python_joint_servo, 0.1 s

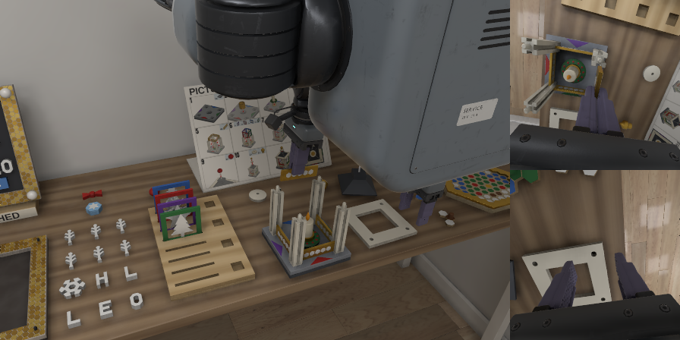R joints 66 60 -122 120 -45 -35 50, 240 -289 66, 0 0 -100, -100 1 0, 56. L joints 92 1 -115 103 -70 -3 101, 348 -6 202, 0 9 -100, 100 -1 0, 5. Torso joints 670. Base. Camera -377 420 749, 76 -34 -55, -40 -92 2
right.servo_j([1.155, 1.055, -2.134, 2.100, -0.790, -0.605, 0.866])
right.gripper.move(0.056)
left.servo_j([1.600, 0.015, -2.011, 1.805, -1.224, -0.054, 1.760])
left.gripper.move(0.005)
torso.move(0.670)
base.move(0.000, 0.000, 0.000)

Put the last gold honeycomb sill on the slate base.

left.servo_j([1.594, 0.013, -2.015, 1.800, -1.221, -0.058, 1.757])
left.gripper.move(0.000)
